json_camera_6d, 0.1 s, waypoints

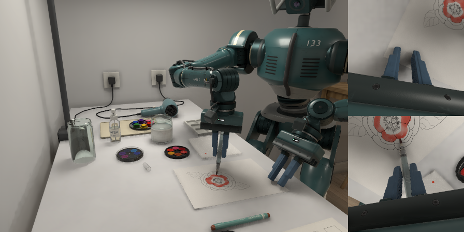R 132 104 726, 0 95 32, -95 -10 28, 15. L 268 162 654, -56 83 -4, -48 -29 83, 20. Base. Camera 379, 0 -95 -32
{"right": {"position": [0.132, 0.104, 0.726], "rotation": [-0.299, 0.301, -0.906, -0.954, -0.098, 0.282], "gripper": 0.015}, "left": {"position": [0.268, 0.162, 0.654], "rotation": [-0.671, -0.486, -0.560, -0.484, -0.285, 0.827], "gripper": 0.020}, "base": [0.000, 0.000, 0.000]}

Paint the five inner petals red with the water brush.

{"right": {"position": [0.118, 0.104, 0.728], "rotation": [-0.297, 0.297, -0.908, -0.955, -0.099, 0.280], "gripper": 0.014}, "left": {"position": [0.268, 0.164, 0.654], "rotation": [-0.677, -0.475, -0.563, -0.486, -0.286, 0.826], "gripper": 0.020}, "base": [0.000, 0.000, 0.000]}
